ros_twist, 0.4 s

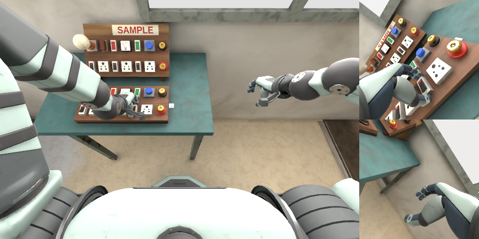R 448 -277 102, 0 0 -100, 98 17 0, 49, tips 12 8 104, 20 70 105, 5 70 105, -8 34 55. L 430 183 43, 1 1 -100, -100 1 -1, 42, tips 9 -12 104, 21 -66 105, 5 -67 105, -8 -36 47. Base. Head 0 63. Camera 117 0 572, 45 0 -89, 0 -100 0

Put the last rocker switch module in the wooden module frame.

right_twist: {linear: {x: 0.000, y: -0.003, z: -0.001}, angular: {x: 0.00, y: 0.00, z: 0.00}}
right_gripper: {position: 0.049}
right_thumb: {thumb_x: 0.000, thumb_y: 0.000, thumb_z: 0.000}
right_index: {index_x: 0.000, index_y: 0.000, index_z: 0.000}
right_middle: {middle_x: 0.000, middle_y: 0.000, middle_z: 0.000}
right_ring: {ring_x: 0.000, ring_y: 0.000, ring_z: 0.000}
left_twist: {linear: {x: -0.008, y: 0.054, z: 0.066}, angular: {x: 0.00, y: 0.01, z: -0.03}}
left_gripper: {position: 0.062}
left_thumb: {thumb_x: 0.007, thumb_y: 0.028, thumb_z: 0.000}
left_index: {index_x: -0.002, index_y: -0.037, index_z: 0.001}
left_middle: {middle_x: 0.000, middle_y: -0.030, middle_z: 0.000}
left_ring: {ring_x: 0.000, ring_y: 0.003, ring_z: 0.011}
cmd_vel: {linear: {x: 0.000, y: 0.000}, angular: {z: 0.000}}
head: {pan: 0.00, tilt: 0.00}
